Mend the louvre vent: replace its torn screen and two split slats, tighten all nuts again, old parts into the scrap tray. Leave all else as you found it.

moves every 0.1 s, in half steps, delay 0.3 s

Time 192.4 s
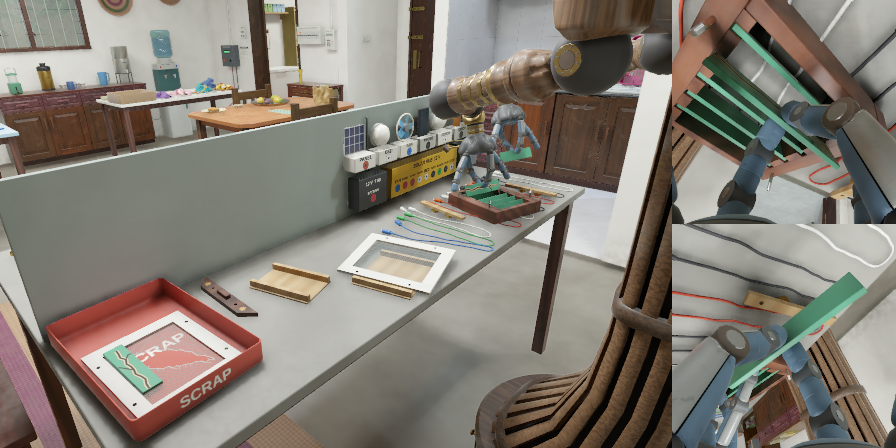C524 R672616685516590459543456421001t500490680i625500672m500511680r372500671e737529646 L627633639514596475455528585002t500510678i627500672m500488678r373500671e574548561

hold
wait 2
L498498496
L497498495
hold
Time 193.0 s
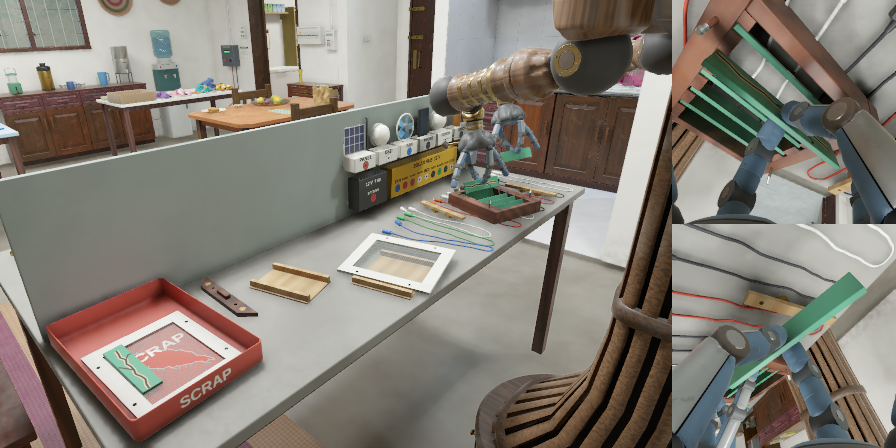C524 R672616685516590459543456421001t500490680i625500672m500511680r372500671e737529646 L626631640514596475455528585002t500510678i626500672m500489678r375500672e574546562

hold
hold
L501478497
L497458495498498501500
L480450478498488505500
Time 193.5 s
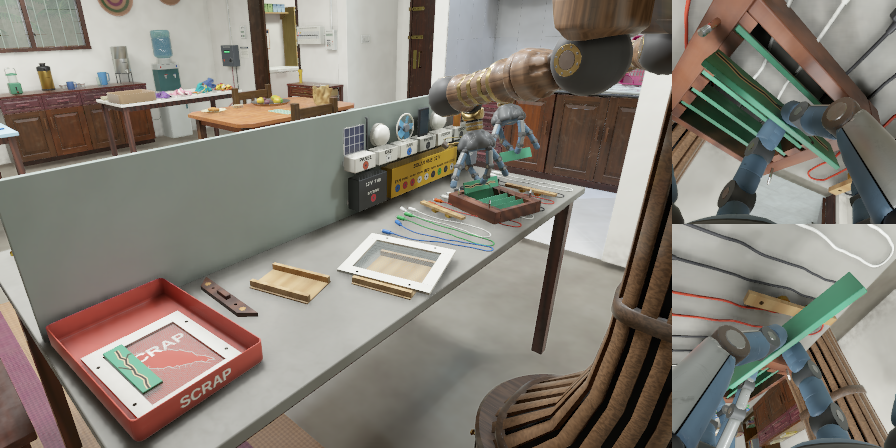C524 R672616685516590459543456421001t500490680i625500672m500511680r372500671e737529646 L626631639514596475455528585002t500510678i626500672m500489678r375500672e574546562

R497498495 L462454459496476509500e446480482
R488498484 L435470436494462514500e420488466
R474500470 L418490420491450518500e408500450
R456502453 L411500410491444518500e406506442
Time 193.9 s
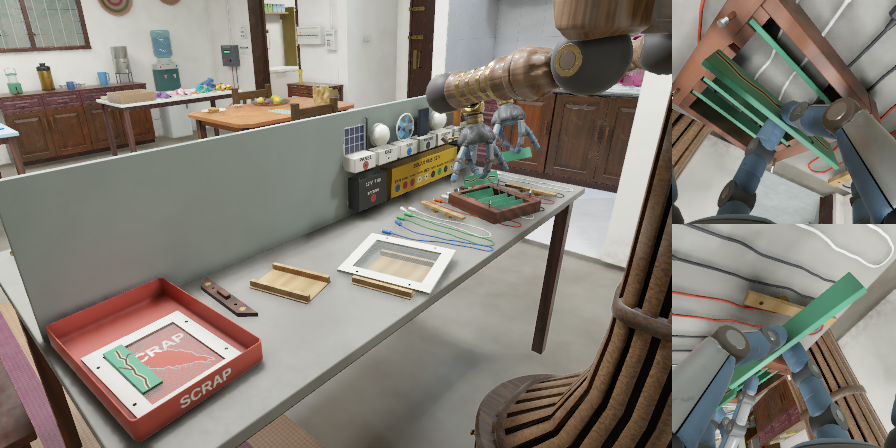C524 R672616685516590459543456421001t500490680i625500672m500511680r372500671e737529646 L624625638513596475451528583002t500510678i626500672m500489678r375500672e570544561

R440504438 L409500411492444520500e413504438
R429506426 L409502411490444521500e421504436
R424506419 L411502410490442521500e428504435
R421506417 L411500410493442521500e430500432
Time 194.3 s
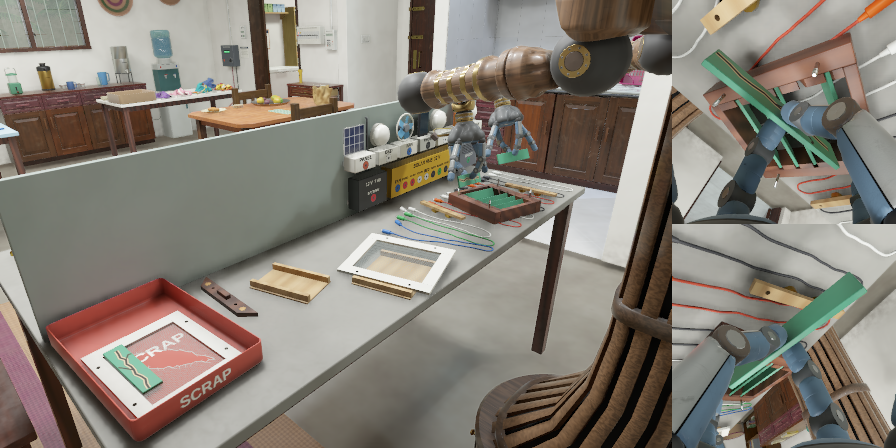C524 R666617679516590459542456421001t500490680i625500672m500511680r372500671e736530646 L608621623509596475423523560002t500510678i626500672m500489678r375500672e548542550

R422506416 L409500411493444521500e432496427
R422506416 L409502411493444521500e438494424
R423506418 L409502411493444521500e444496423
R429508424 L410500413495444522500e446494419
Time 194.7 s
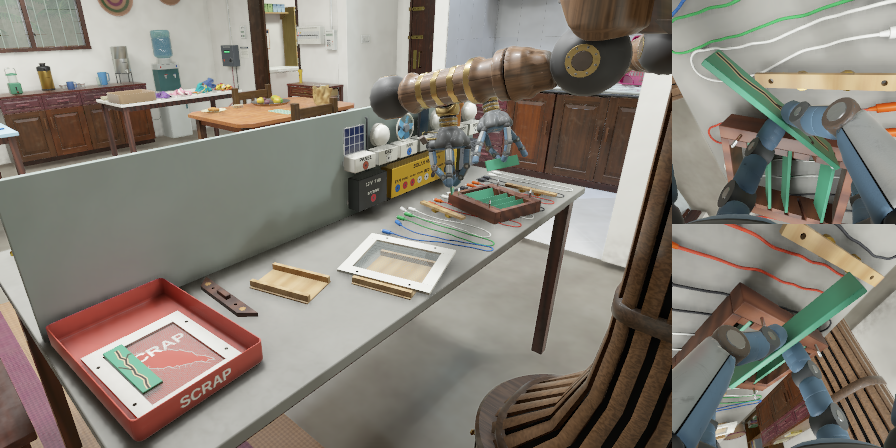C524 R650619663517590460542457421001t500490680i625500672m500511680r372500671e731533647 L588622604505596474403511520002t500510678i626500672m500489678r375500672e530542534

R438512435 L409500411495444522500e449490416
R457526454 L409500411495444522500e455490413
R475540472 L412502412498444523500e460492410
R489544487 L412502412498444523500e464490410
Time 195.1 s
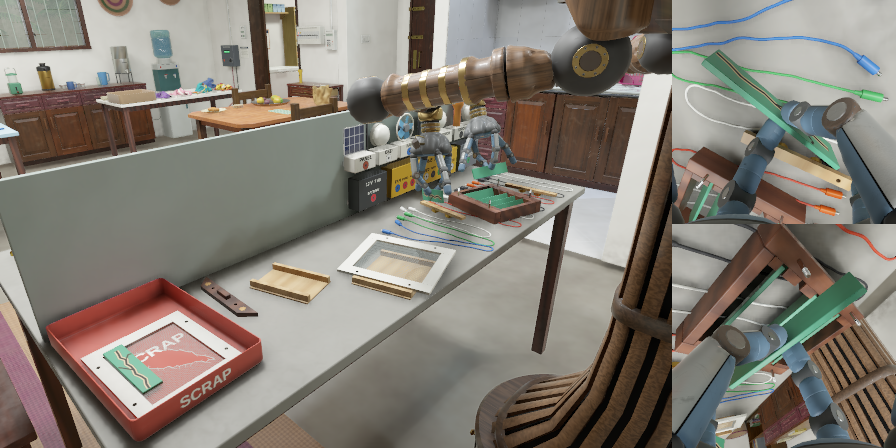C524 R633621646517590460542456421001t500490680i625500672m500511680r372500671e721536649 L569622586501596473403495478002t500510678i626500672m500489678r375500672e516541515

R498534496 L410500413498444523500e469488411
R501518497 L410500413498444523500e474492408
R501504497501498502500 L412500412500444522500e480490410
L412500412500444522500e484488410
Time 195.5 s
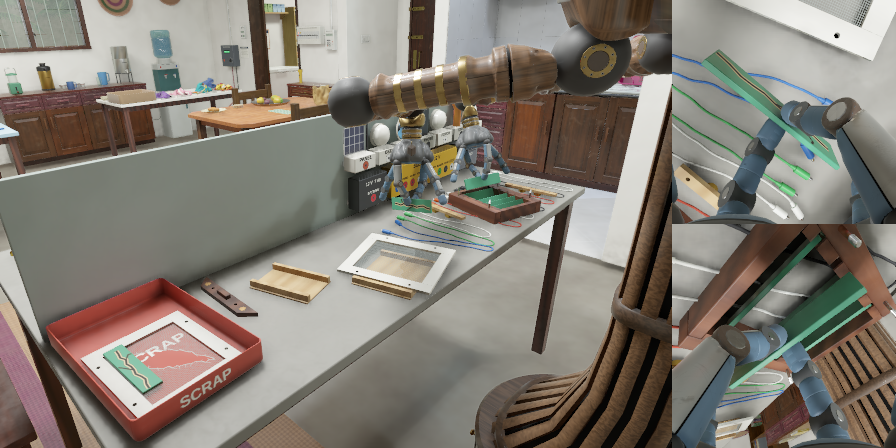C524 R626629639517590459542456421001t500490680i625500672m500511680r372500671e715542649 L549622567497596472423480440002t500510678i626500672m500489678r375500672e506539494

L412500412501446524500e489490411
L412500412503446523500e495494409
L413500414503446523500e498492411
L413500414504446525500e503492416
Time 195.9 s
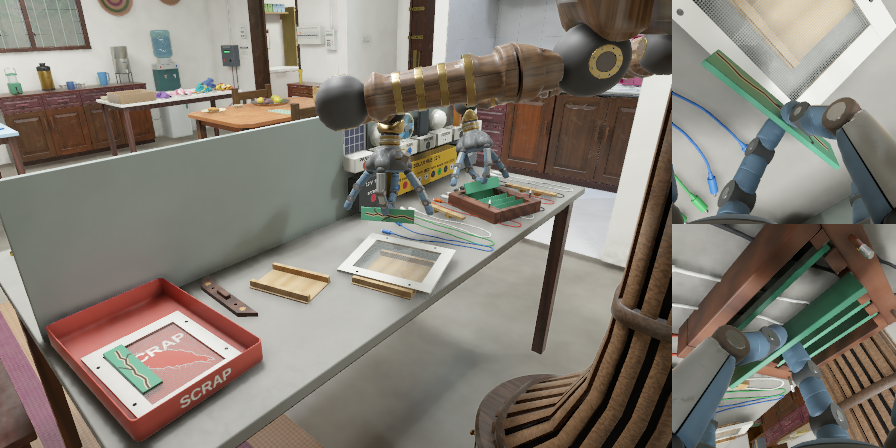C524 R626631639516590459543456421001t500490680i625500672m500511680r372500671e715543649 L529623548493595470460470414002t500510678i626500672m500489678r375500672e501536472

L413500414504446525500e506494419
L413502414505446524500e510496421
L413500414505446524500e513496427
L413498414506446526500e516500429
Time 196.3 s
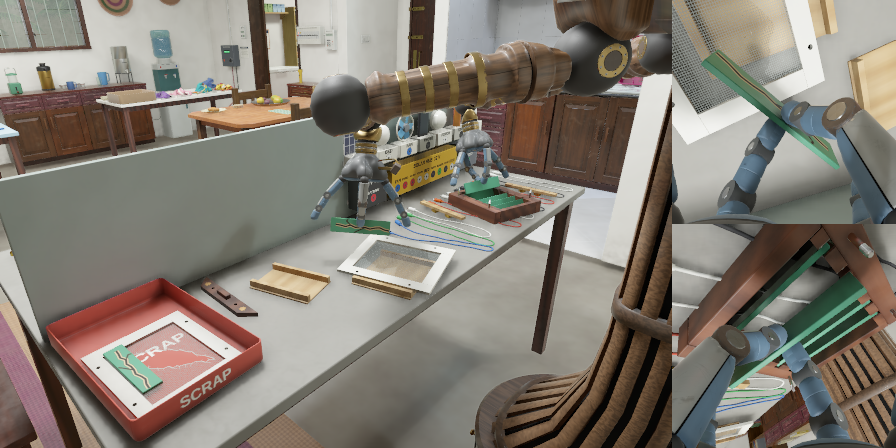C524 R626631639516590460543457421001t500490680i625500672m500511680r372500671e715543649 L509623530489594469504469405002t500510678i626500672m500489678r375500672e500534451

L413500414506446526500e518502433
L413500416508446525500e520504437
L413500416509446527500e522506440
L413498416509446527500e522510446
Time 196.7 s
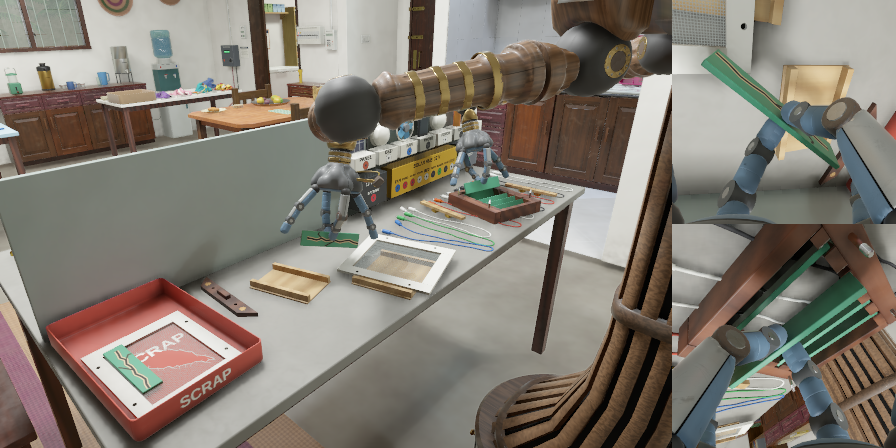C524 R626631639516590460543457421001t500490680i625500672m500511680r372500671e715543649 L489623511486593468547478415002t500510678i626500672m500489678r375500672e503533432

L413500416509448527500e522512454
L413500416509448527500e520508459
L413500416511448526500e520512463
L413500416511448526500e520518468
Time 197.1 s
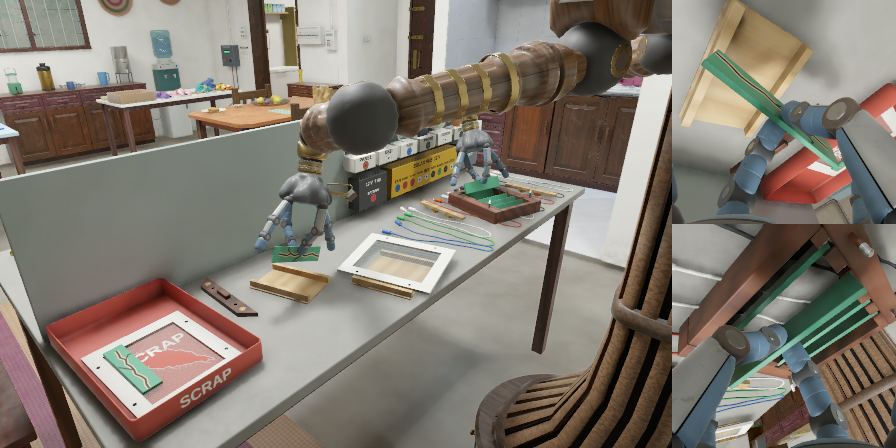C524 R626631639516590460543457421001t500490680i625500672m500511680r372500671e715543649 L469624492482593467581495441002t500510678i626500672m500489678r375500672e508534417

L413500416512448528500i499500500m501506497r501500500e521520470
L413498416512448528500e519520475
L413498416513448527500e514520484
L414498418514448529500e511522490
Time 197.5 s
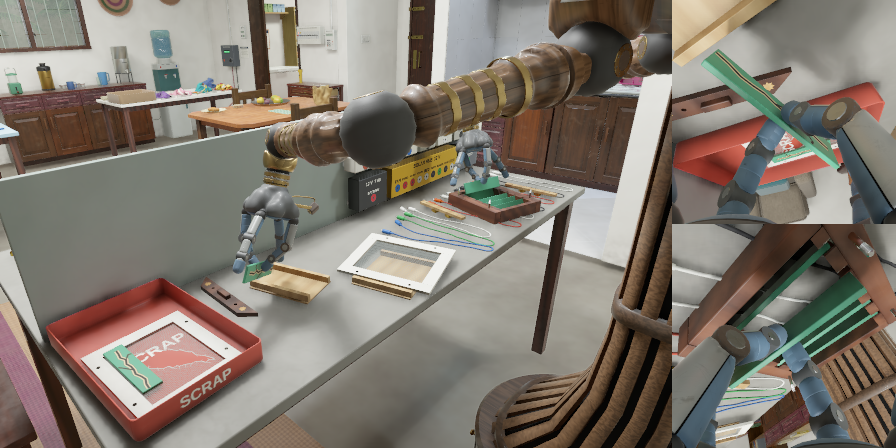C524 R626631639516590460543457421001t500490680i625500672m500511680r372500671e715543649 L450624474479591466597515478002t500510678i626500672m500489678r375500672e513537408

L414500418514450529500e507522496
L414500418514450529500e504522503
L415500419514450529500e497520513
L423506427514452529500e495526518
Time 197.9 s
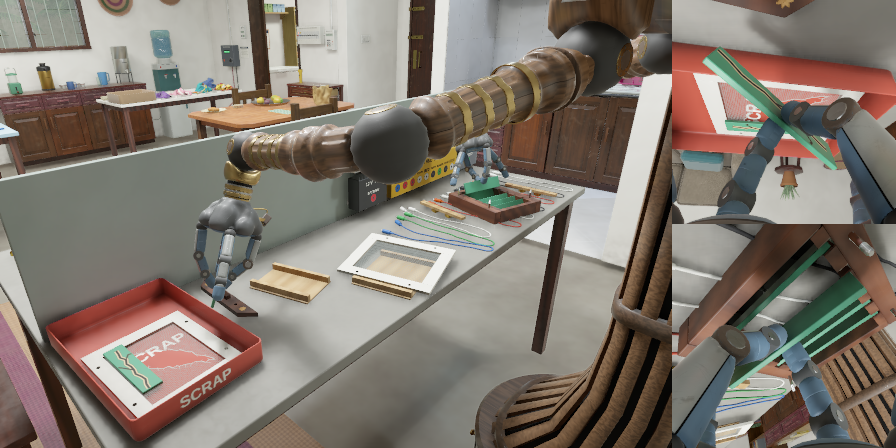C524 R626631639516590460543457421001t500490680i625500672m500511680r372500671e715543649 L430625455475590465592533520002t500510678i625500672m500489679r376500672e517541403

L434520439513458527500e495530522
L458552461508474516500e495536530
L480576483e496542533
L496570500e498538528
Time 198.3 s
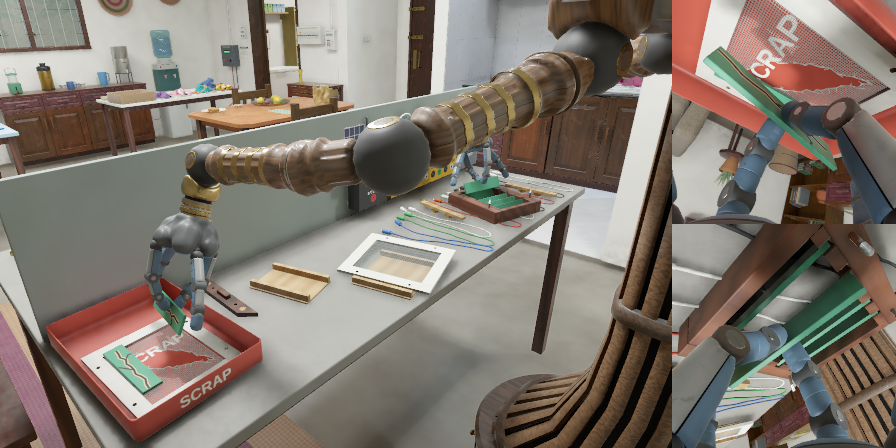C524 R626631639517590460543457421001t500490680i625500672m500511680r372500671e715543649 L411626437471589465569545557002t500510678i625500672m500489679r376500672e517546404

L504550507e503528519
L511532513499502503500e500520513
L513524513m500504498e501514511
L509512509t500499499m500501499
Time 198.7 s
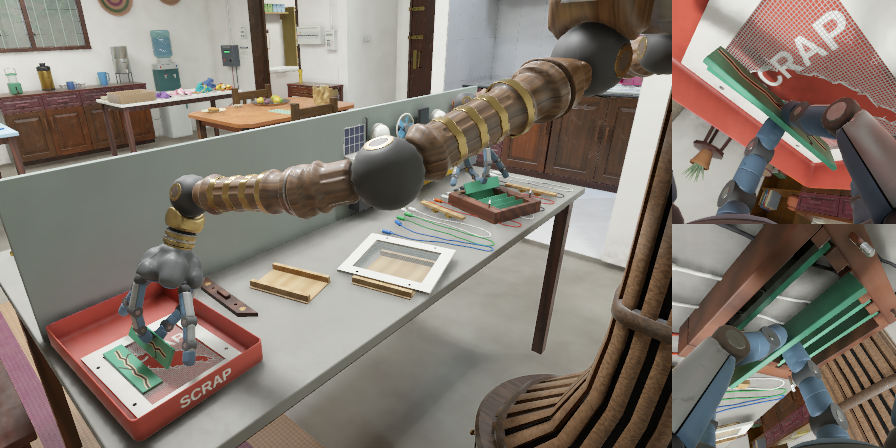C524 R626631639517590460543457421001t500490680i625500672m500511680r372500671e715543649 L404639431470588464558547566002t500510678i625500672m500489679r376500672e517553409

L504506504500502500500t500499499m500499500
Lt500500499m500498501
L503500501t500500499m500498500
Lt500501499m500498500
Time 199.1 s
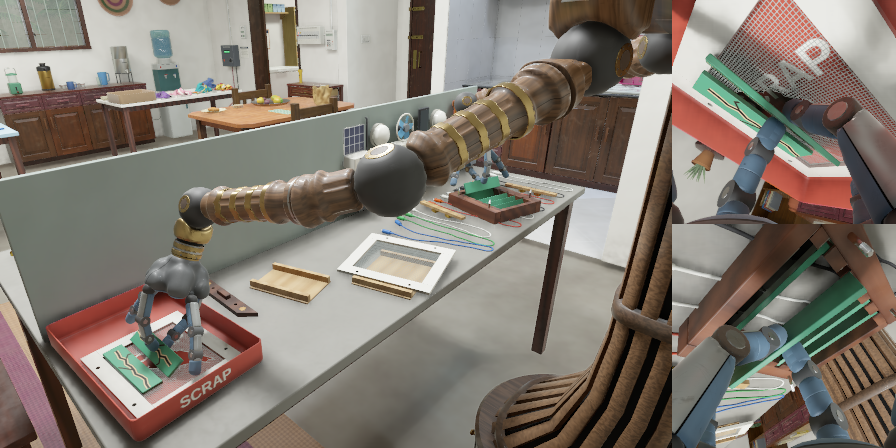C524 R626631639516590460543457421001t500490680i625500672m500511680r372500671e715543649 L406645433468588464558548566004t500512680i625500672m500489678r376500672e518556410

Lt500505500i504500498m500495500r496500498
Lt500509500i512500493m500492500r488500493
Lt500510500i514500491m500492500r484500490
L504498503t500509501i514500490m500497500r486500490
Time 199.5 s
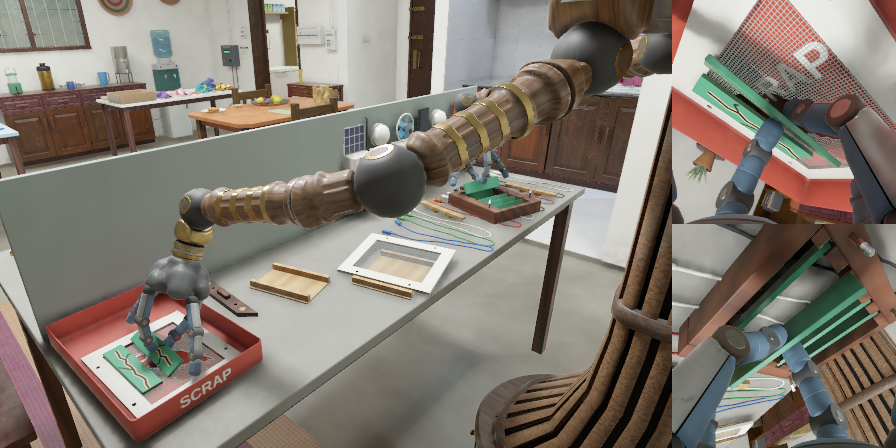C524 R626631639517590460543457421001t500490680i625500672m500511680r372500671e715543649 L406645433468588464559548565008t500513679i625500672m500486679r376500672e518556410

R503500501 L504498504t500508502i510500492r491500493
L506498504r496500496
R503500501 Lt500506503i503500497r495500496
L503500501t500505504r496500496
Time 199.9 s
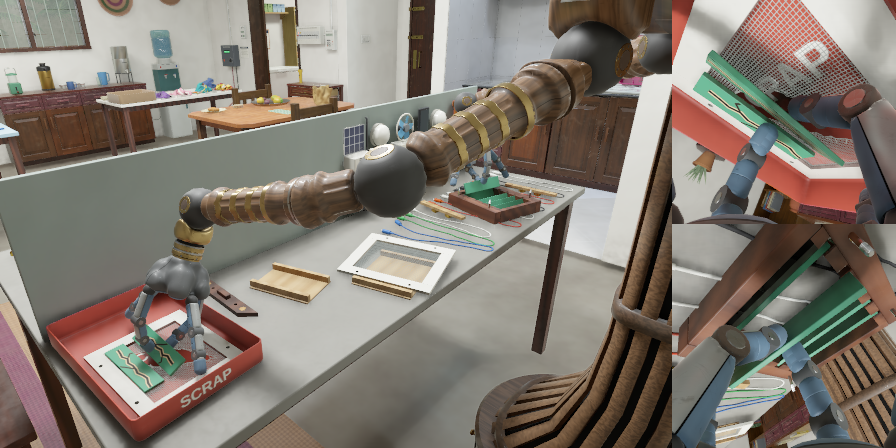C524 R626631639517590460543457421001t500490680i625500672m500511680r372500671e715543649 L406645433468588464559548565022t500520676i639500663m500478678r359500662e518556410

hold
Lt500505504i501500499r499500498
hold
hold
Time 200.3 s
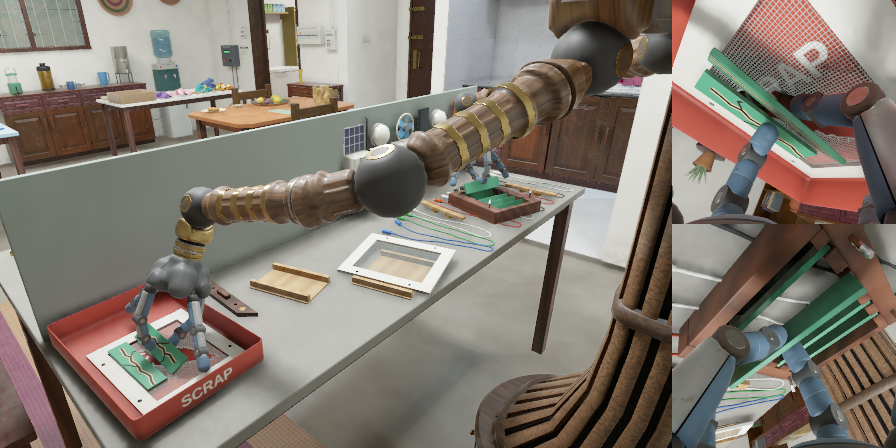C524 R626631639517590460543457421001t500490680i625500672m500511680r372500671e715543649 L406645434468588464559548565023t500521677i645500658m500479678r356500659e518556410

Lr499500500
Lr500500501
Lt500506504r500500501
hold
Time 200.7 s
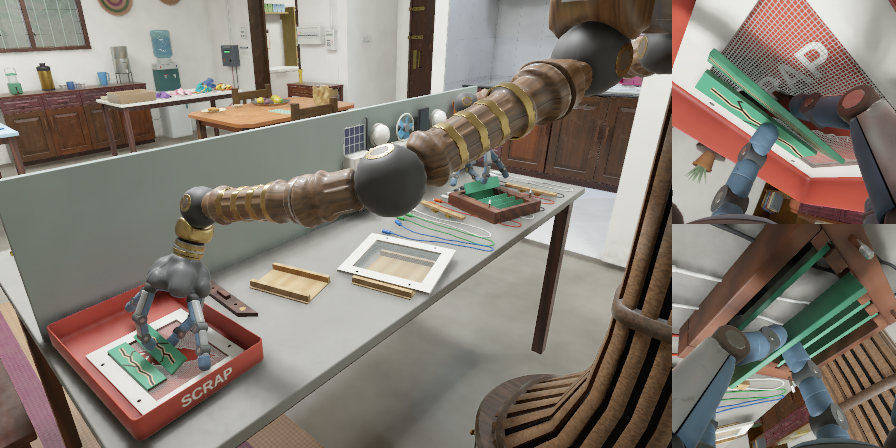C524 R626631639517590460543457421001t500490680i625500672m500511680r372500671e715543649 L406645434468588464559548565022t500520678i646500657m500479678r355500657e518556410

hold
Lt500507503
hold
hold
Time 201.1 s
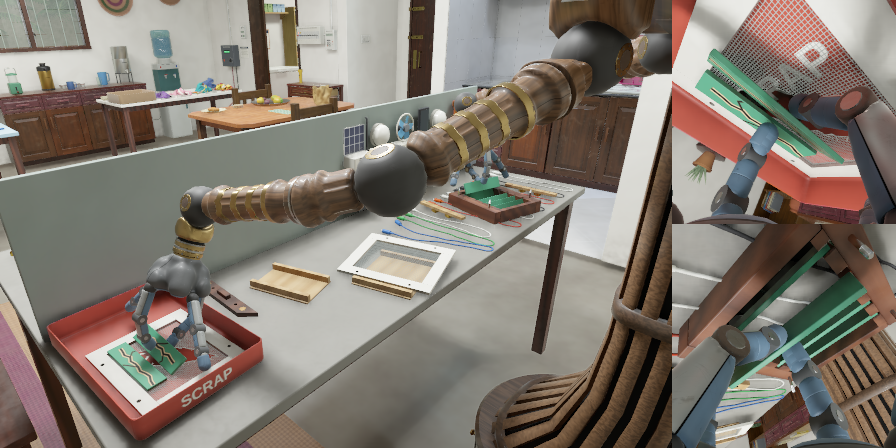C524 R626631639517590460543457421001t500490680i625500672m500511680r372500671e715543649 L406644434468588465559548565021t500520679i646500657m500479678r355500658e518556410

hold
Lt500508503
hold
hold
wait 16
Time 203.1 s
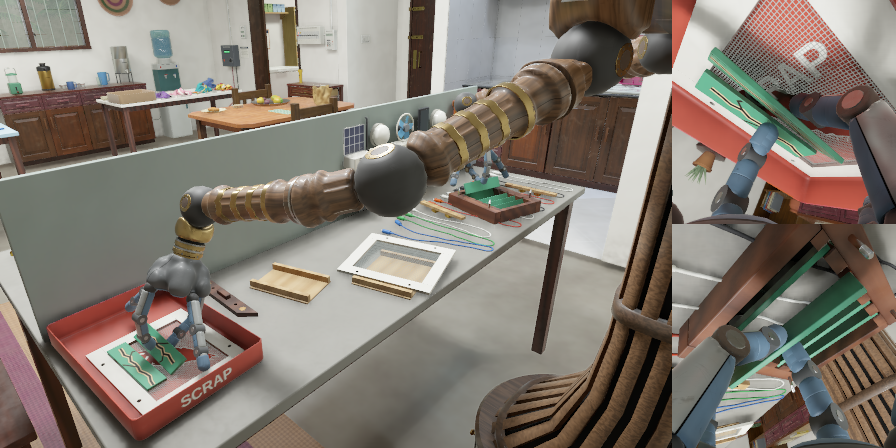C524 R626631639517590460543457421001t500490680i625500672m500511680r372500671e715543649 L406644434468588465559548565022t500521679i646500657m500479678r355500659e518556410

hold
hold
hold
hold
Lt500507503
hold
hold
hold
hold
hold
Lt500506503
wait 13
Lt500506502
hold
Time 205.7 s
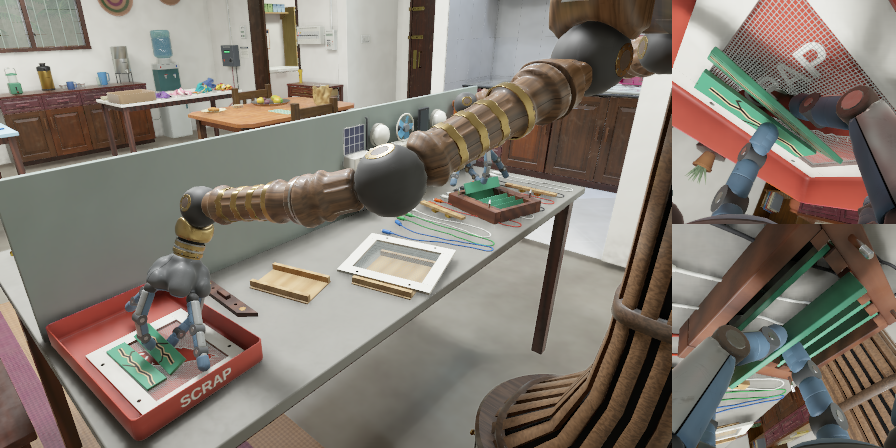C524 R626631639517590460543457421001t500490680i625500672m500511680r372500671e715543649 L406644434468588465559548565022t500520679i646500657m500479678r355500659e518556410

hold
Lt500506503
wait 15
Lt500505504
hold
R504498498 L506500504
R504500496501500502500 L515492513
R504502496 L521478519t500506502
R506506495501500502500 L519462515
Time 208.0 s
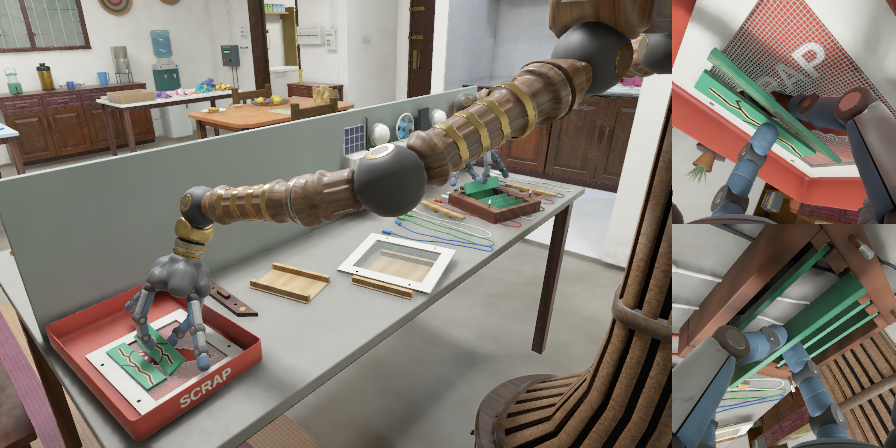C524 R626631639517590460543457421001t500490680i625500672m500511680r372500671e715543649 L406644434468588464559548565021t500519679i646500657m500479678r355500659e518556410

R507508496 L513438509t500499499e495472489
R506508495 L510414506t500496498e493458486
R504508496 L521410512499510494500t500501498m500495501e496454479
R504510496 L545436522497530481500t500504498m500493500e505462473
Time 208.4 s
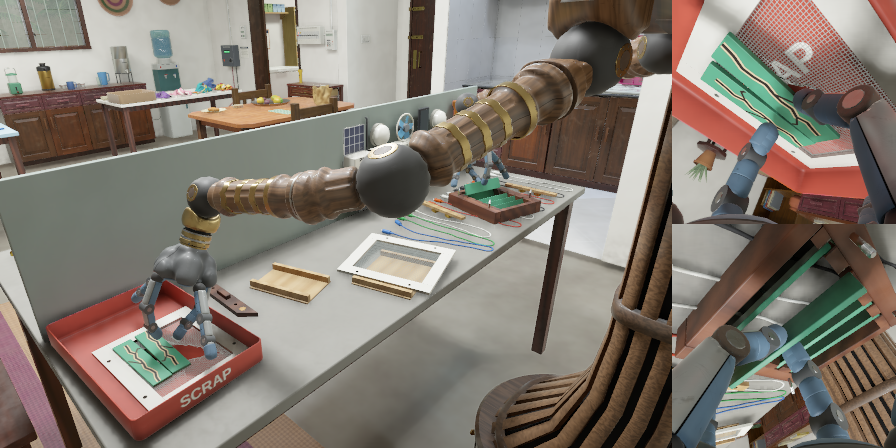C524 R627632638516590460544458421001t500490680i625500672m500511680r372500671e716544649 L410639437468588464559548565027t500525681i646500657m500479678r355500659e519555408

R506514495 L570464537497548472500t500505499e510472471
R505514493497500499500 L591484548496562466500e515476468
R505514493 L604492556496572466500e517478467
R505514493 L609498557498574465500e515482472
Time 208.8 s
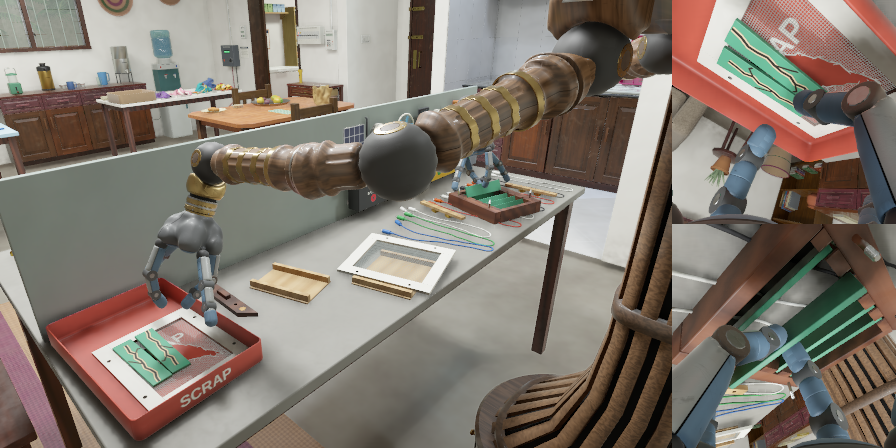C524 R627634637516590460544458421001t500490680i625500672m500511680r372500671e716545648 L416624441470590468572543555032t500526679i646500657m500474679r355500659e519546401

R507512492503500501500 L609498557501576466500e516486474
R507512492509500504500 L609498557503576470500e515486477
R506510490515500508500 L608500556506576472500e514490479
R508510489516498510500 L606498557507578474500e513492482
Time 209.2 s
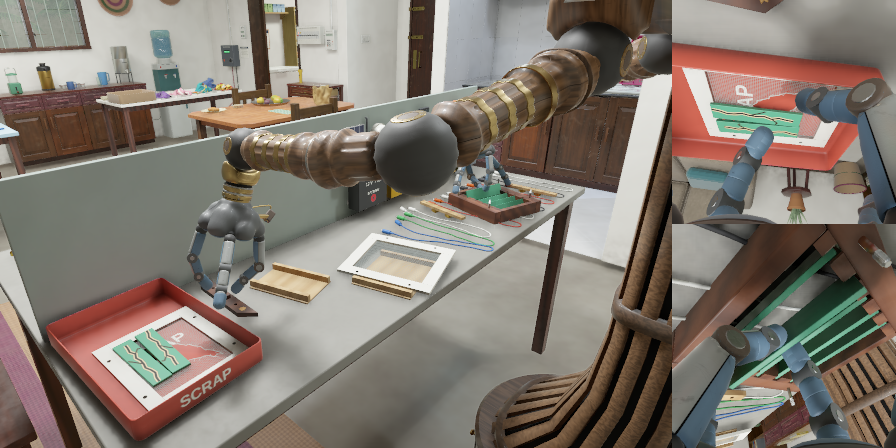C524 R628638636516590459544457421001t500490680i625500672m500511680r372500671e716547648 L438623453479595479597523507036t500528679i646500657m500472678r355500659e524541393

R509510491516500510500 L607498558509578478500e513496485
R507510492515500508500 L607498558510578479500e512500487
R505506493510500506500t500504498m500495497 L609498557513580482500e513504487
Rt500501500m500499500 L608500560517580485500e515508486
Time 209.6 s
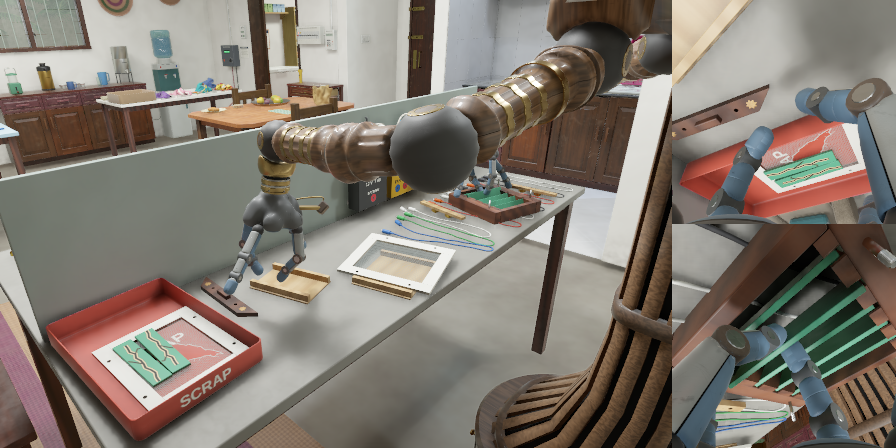C524 R629640634511594469546467417001t500490680i625500672m500510680r372500671e721547647 L462623466488599492587506452036t500528679i646500657m500472678r355500659e528538387

R503500496t500499500m500501500 L607500558516578488500e513512489
Rt500499499m500502500 L607498558518578491500e512516492
Rt500499499m500503500 L607500558521580494500e513520494
Rt500498499m500503500 L609500557524580495500e513522494
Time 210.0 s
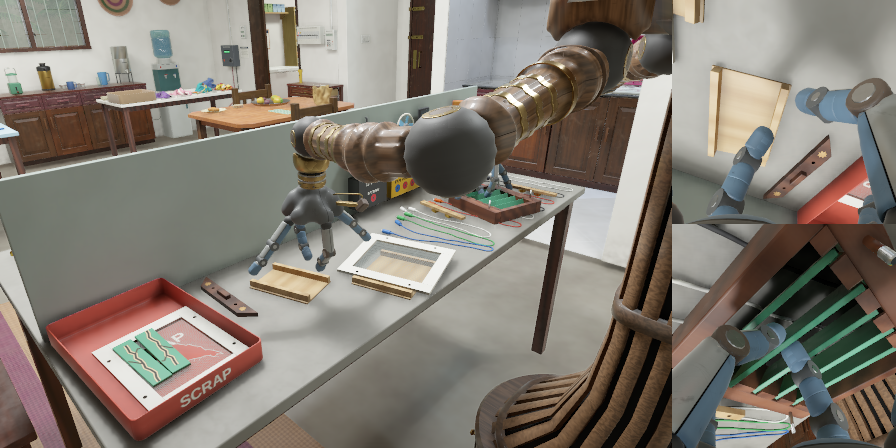C524 R629642634508596475547474416003t500488681i625500672m500511680r372500671e725547646 L485623479498600505546505411036t500528679i646500657m500472678r355500659e532538382

Rt500495499i508500495m500505500r493500495 L604500556526578498500e512524496
Ri513500492m500504499r488500491 L595500551528578502500
Rt500498499i513500491m500502499r487500490 L580514543524566504500
Ri511500492r489500492 L560542531516538501500
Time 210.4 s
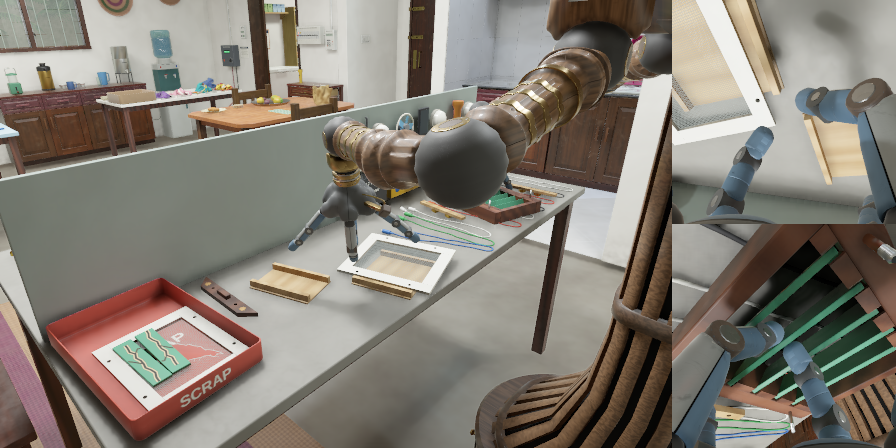C524 R629642633508596475547474416009t500486680i625500672m500514680r372500671e725547646 L508623491509598518489519402036t500528679i646500657m500472678r355500659e535542380

Ri509500493r493500494 L539556521509516500500
L518550509
Ri504500497r498500498 L505532502
L502514499
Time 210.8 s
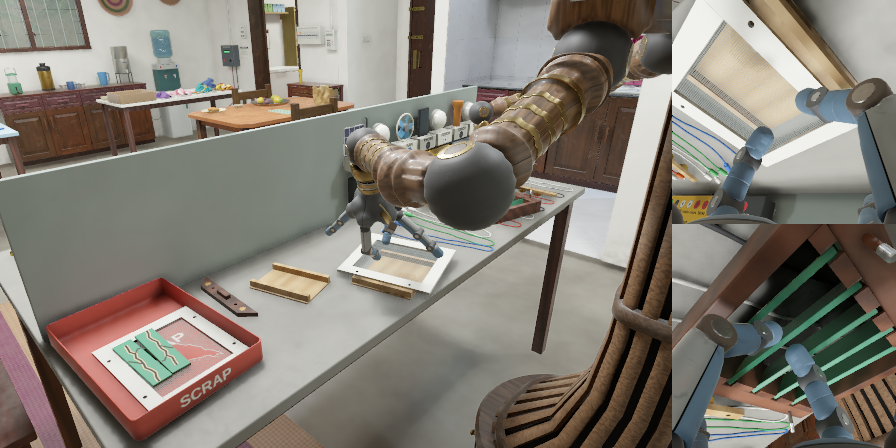C524 R629642633508596475547474416012t500484678i640500662m500516679r357500660e725547646 L523629500516595527452532418036t500528679i646500657m500472678r355500659e538549380

hold
Rt500498501
hold
hold
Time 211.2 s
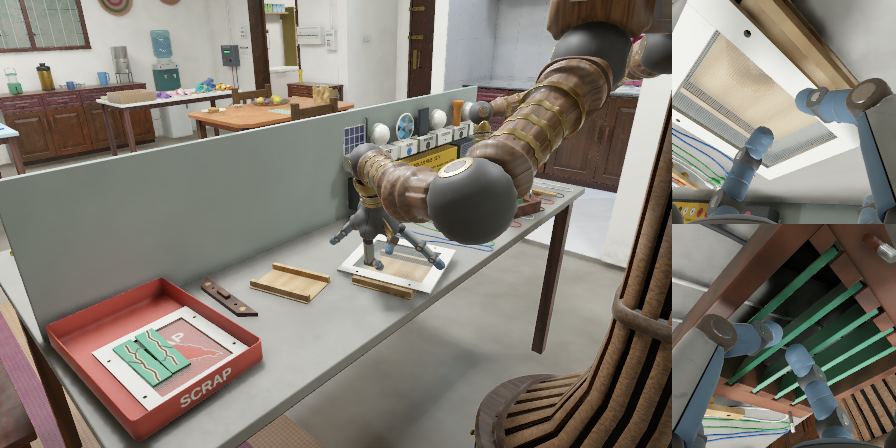C524 R629642633508596475547474416012t500484678i646500658m500516679r355500658e725547646 L525635501516595528452532419036t500528679i646500657m500472678r355500659e540554381

hold
Rt500498502 L501498497
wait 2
Rt500498501
hold
R503498501
R499486507 L500500500498500501500
R495470512t500498500
R493452513 L502500499498500501500
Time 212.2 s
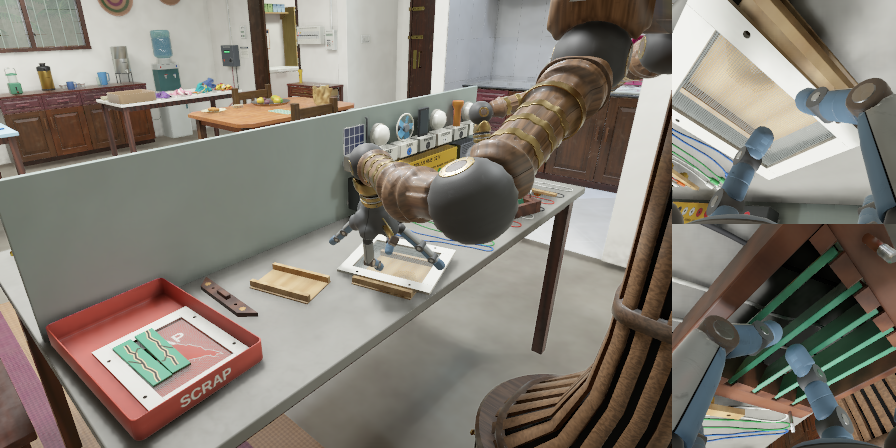C524 R629642633508596475547474416013t500484679i646500658m500516679r354500658e725547646 L524635500516595528452532419036t500528679i646500657m500472678r355500659e540554381

R495438507t500501499 L501500497498500501500
R484430486500506500500e487464511 L501498497496500502500
R465432461500514500500e477468512 L501498497495498503500
R446456436498520501500t500501500e460494509 L499500498
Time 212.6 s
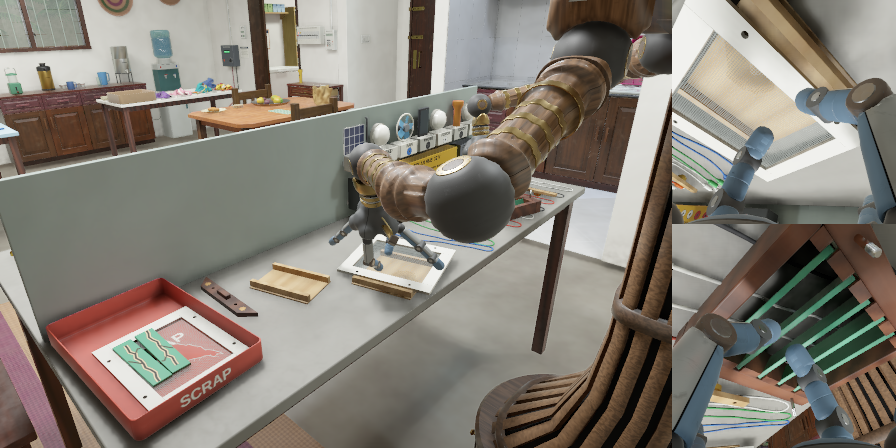C524 R628634636508596475547474416014t500482679i646500658m500516679r354500658e724544647 L524635500516595527451531418036t500528679i646500657m500472678r355500659e539554381

R432484418496526500500e445518505 L499500498496500502500
R424498406494530501500e436528503
R424500406495530503500e436528501 L502500499497500504500
R426500405495530503500e432530498 L502500499
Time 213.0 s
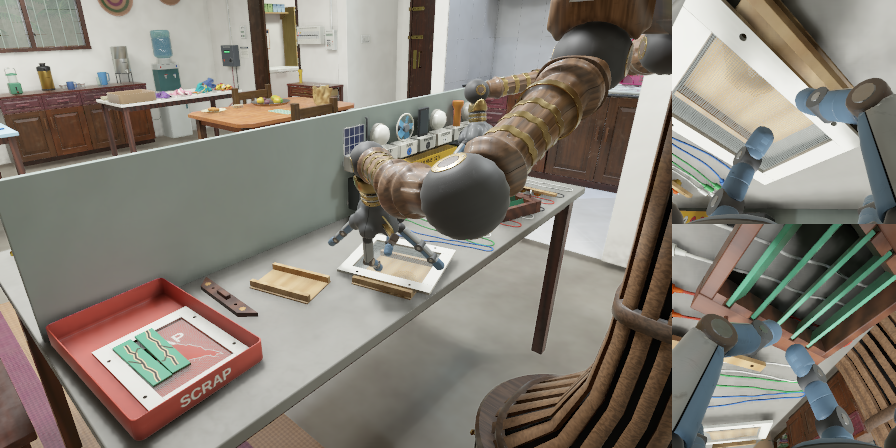C524 R619623626504596474537474411013t500484679i646500658m500516679r354500658e720538649 L524635500514596524452528417036t500528679i646500657m500472678r355500659e537553382

R426500405494530501500e428530495 L502498499498500501500
R425500408494530501500e425528493 L502498499
R425500408494530501500e426530490
R425498408492530502500e423532485
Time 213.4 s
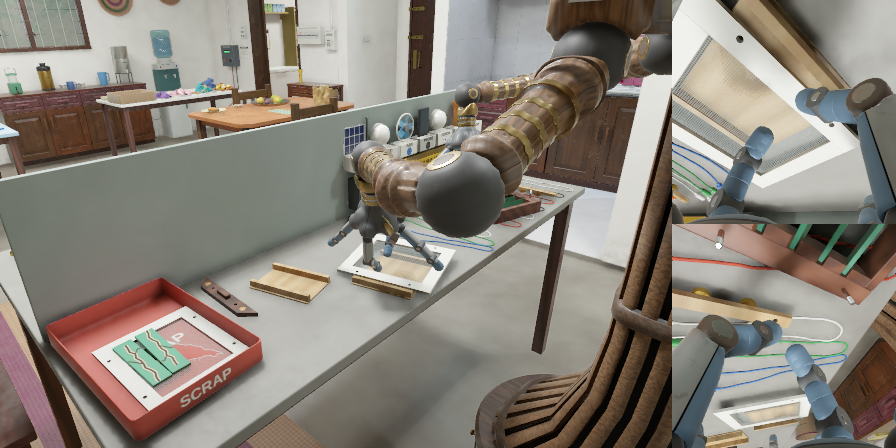C524 R601623605498595470515471406013t500484679i646500658m500516679r354500658e706544650 L523636500513597522451526417036t500528679i646500657m500472678r355500659e536552383

R427498407492530502500e424530482
R427500407492530502500e422530478
R427500407491528500500e420530473
R425498408491528500500e420530469
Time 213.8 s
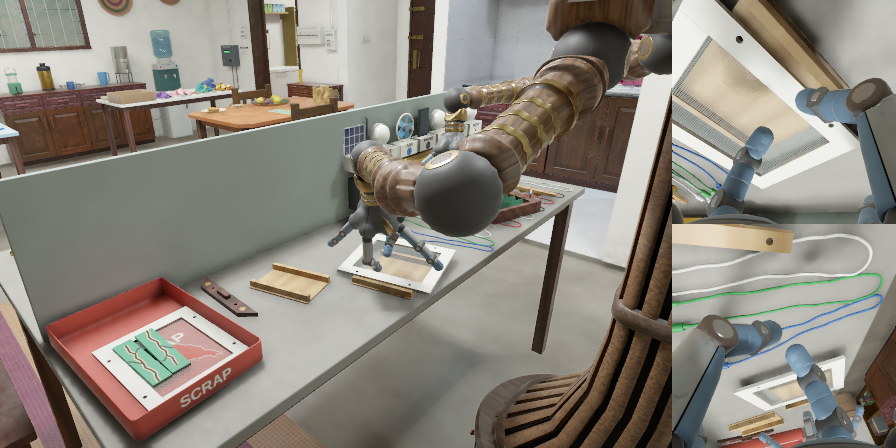C524 R584623585491594467493466406013t500484679i646500658m500516679r354500658e689549648 L523636500513597522451525416036t500528679i646500657m500472678r355500659e536552383

R425498408491530500500e420528466
R426502410489532501500e425532461
R429506412487534500500e432534458
R444530427489526501500
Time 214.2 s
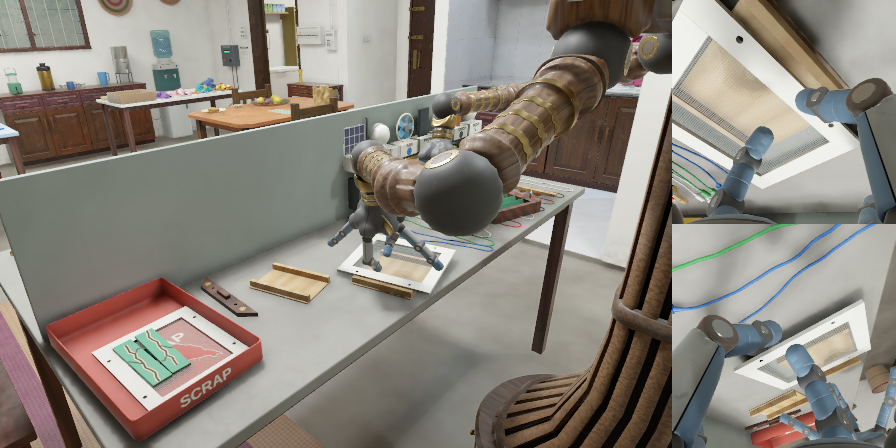C524 R567623565485592464473461412013t500484679i646500658m500516679r354500658e671555642 L523636500513597522451525416036t500528679i646500657m500472678r355500659e536552383

R460556451495512503500
R480560474
R495546494
R504526503
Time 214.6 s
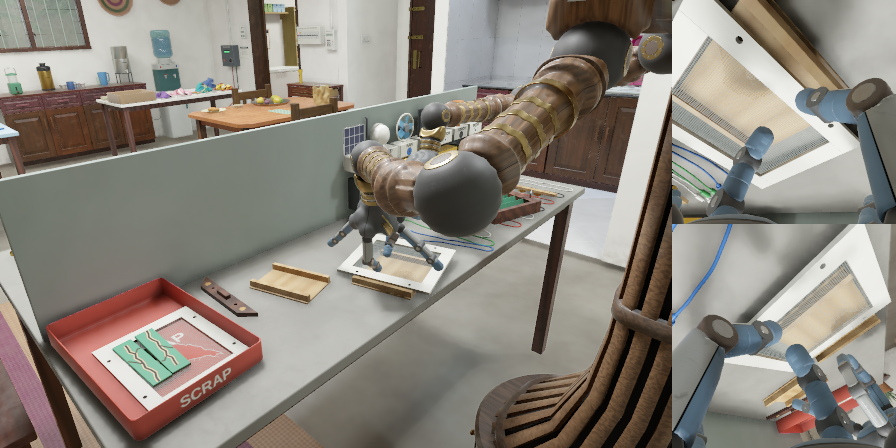C524 R552627547478589461455455423013t500484679i646500658m500516679r354500658e656562633 L523636500513597522451525416036t500528679i646500657m500472678r355500659e536552383

hold
hold
hold
R500512500 L502500499
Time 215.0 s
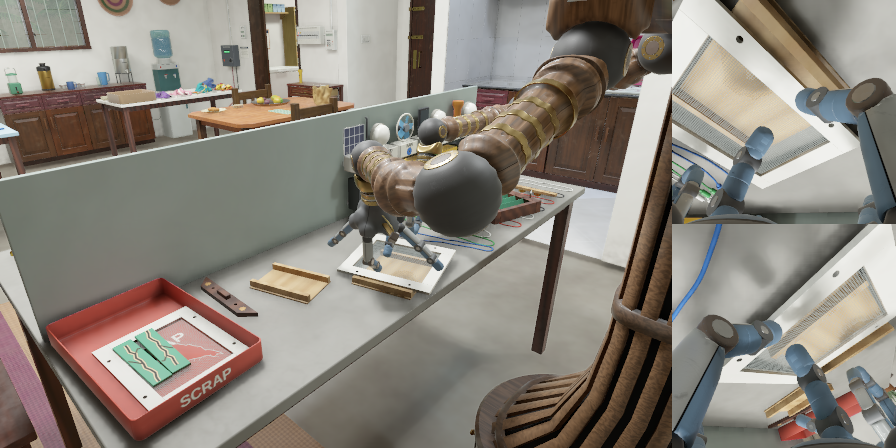C524 R550636545477589460455454423013t500484679i646500658m500516679r354500658e654568629 L523636500513597522451525416036t500528679i646500657m500472678r355500659e536552383

R500526500e495506494 L503504501
R502530499 L503506501
R502528499 L503504501
R502518499 L502504499
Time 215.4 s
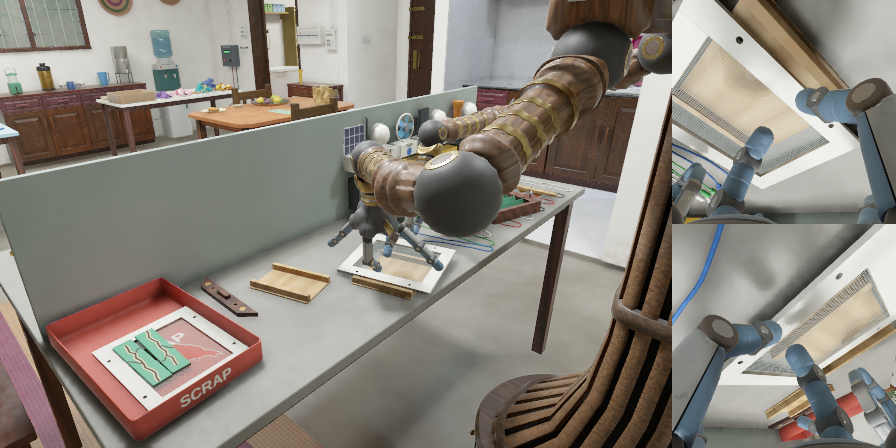C524 R550638545477589460455454423013t500484679i646500658m500516679r354500658e654569629 L523636500513597522451526416036t500528679i646500657m500472678r355500659e536552383

R504510498 L502504499
R503506501 L504504498
R503506501 L504504500
R503506501 L503504501
